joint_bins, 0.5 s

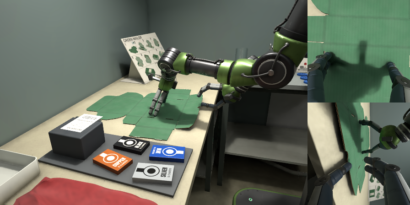R joints -55 -21 110 -27 -72 60, 407 -25 48, 95 -1 -32, 32 1 95, 29, tips 0 -26 146, 12 21 147, -12 21 147. L joints -17 11 84 34 -70 95, 587 25 17, 33 3 -94, 0 -100 -3, 126, tips 0 76 144, 12 -72 147, -12 -76 145. Torso joints 653. Base. Camera 294 880 393, 32 -87 -37, -94 -33 -4

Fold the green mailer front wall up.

157 138 146 159 106 82 50 128 125 128 128 128 128 128 128 128 128 130 126 128 128 128 238 128 126 129 128 128 128 128 132 129 128 128 128 128
